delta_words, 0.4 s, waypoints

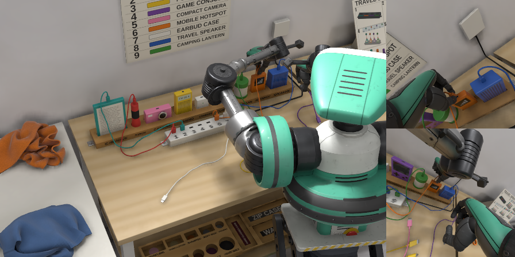R 382 1148 1483, 0 100 0, -10 0 99, 10, tips 18 29 106, 17 65 108, 6 44 74, -10 40 66, -21 39 59. L 256 1201 1656, -7 99 11, 41 13 -90, 0, tips 15 -37 125, 17 -54 126, 6 -45 63, -10 -43 56, -22 -42 51. Base. Camera 1324, 0 67 74, 100 -1 0

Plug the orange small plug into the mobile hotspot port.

R right 0 open 1t500500500i500500499m500500500r500500500l501500499 L up 2 cw 1t501489496i501512496m500500500r500500500l500500500
